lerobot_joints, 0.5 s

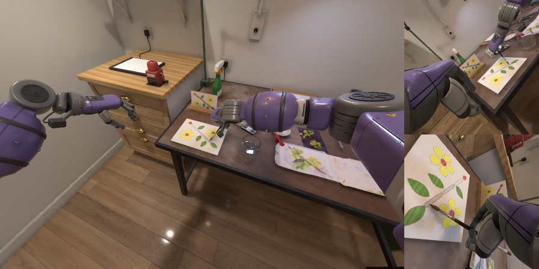R joints 104 47 -98 91 32 -54 33, 628 -260 62, 18 -47 -86, 90 43 -4, 0, tips 17 37 106, 19 54 108, 6 45 63, -10 43 56. L joints 83 38 -39 80 89 -66 -39, 619 131 190, 13 -25 -96, -45 85 -28, 32, tips 15 -23 124, 21 -70 126, 4 -70 125, -13 -71 122. Torso joints 392. Base. Camera 175 -23 522, 66 -19 -72, -28 -96 0
{"right_j1.pos": 103.9, "right_j2.pos": 47.2, "right_j3.pos": -97.6, "right_j4.pos": 91.2, "right_j5.pos": 32.2, "right_j6.pos": -53.6, "right_j7.pos": 33.1, "right_grip.pos": 0, "right_thumb_x.pos": 17.1, "right_thumb_y.pos": 37.3, "right_thumb_z.pos": 106.2, "right_index_x.pos": 19.0, "right_index_y.pos": 54.2, "right_index_z.pos": 107.7, "right_middle_x.pos": 6.4, "right_middle_y.pos": 44.5, "right_middle_z.pos": 63.0, "right_ring_x.pos": -10.0, "right_ring_y.pos": 42.7, "right_ring_z.pos": 55.8, "left_j1.pos": 83.4, "left_j2.pos": 37.5, "left_j3.pos": -39.2, "left_j4.pos": 80.2, "left_j5.pos": 88.9, "left_j6.pos": -65.6, "left_j7.pos": -39.4, "left_grip.pos": 33, "left_thumb_x.pos": 15.0, "left_thumb_y.pos": -23.4, "left_thumb_z.pos": 124.4, "left_index_x.pos": 21.3, "left_index_y.pos": -70.3, "left_index_z.pos": 125.7, "left_middle_x.pos": 4.0, "left_middle_y.pos": -70.1, "left_middle_z.pos": 125.2, "left_ring_x.pos": -12.6, "left_ring_y.pos": -70.8, "left_ring_z.pos": 121.6, "t1.pos": 392.4, "forward.pos": 0.0, "left.pos": 0.0, "turn_left.pos": 0.0}

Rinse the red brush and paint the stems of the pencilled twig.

{"right_j1.pos": 104.3, "right_j2.pos": 39.0, "right_j3.pos": -96.2, "right_j4.pos": 78.2, "right_j5.pos": 36.6, "right_j6.pos": -50.5, "right_j7.pos": 27.8, "right_grip.pos": 0, "right_thumb_x.pos": 18.9, "right_thumb_y.pos": 48.4, "right_thumb_z.pos": 101.1, "right_index_x.pos": 21.9, "right_index_y.pos": 40.7, "right_index_z.pos": 97.2, "right_middle_x.pos": 6.4, "right_middle_y.pos": 44.6, "right_middle_z.pos": 63.0, "right_ring_x.pos": -10.0, "right_ring_y.pos": 42.8, "right_ring_z.pos": 55.7, "left_j1.pos": 83.4, "left_j2.pos": 37.5, "left_j3.pos": -39.2, "left_j4.pos": 80.2, "left_j5.pos": 88.9, "left_j6.pos": -65.6, "left_j7.pos": -39.4, "left_grip.pos": 33, "left_thumb_x.pos": 15.0, "left_thumb_y.pos": -23.7, "left_thumb_z.pos": 124.4, "left_index_x.pos": 21.3, "left_index_y.pos": -70.4, "left_index_z.pos": 125.7, "left_middle_x.pos": 4.0, "left_middle_y.pos": -70.2, "left_middle_z.pos": 125.2, "left_ring_x.pos": -12.7, "left_ring_y.pos": -70.7, "left_ring_z.pos": 121.5, "t1.pos": 392.4, "forward.pos": 0.0, "left.pos": 0.0, "turn_left.pos": 0.0}
